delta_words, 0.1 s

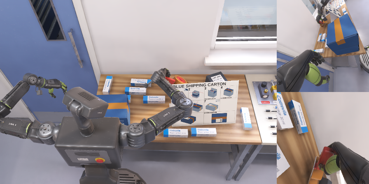R 99 1365 1167, 53 84 13, -24 0 97, 17, tips 12 30 124, 21 61 125, 3 63 126, -13 60 122, -28 57 110. L -590 1257 993, 0 100 0, -89 0 -45, 50, tips 15 -14 124, 21 -79 125, 4 -79 125, -12 -80 122, -28 -81 109. Base. Camera 2331, -5 79 62, 100 7 0

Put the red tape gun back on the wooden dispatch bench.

R left 6 down 29 near 2 cw 1 tipright 1 close 15t504521493i500490496m501490496r500498499l500500500 L right 0 close 1t500500500i500499500m500500500r500500500 B500500500
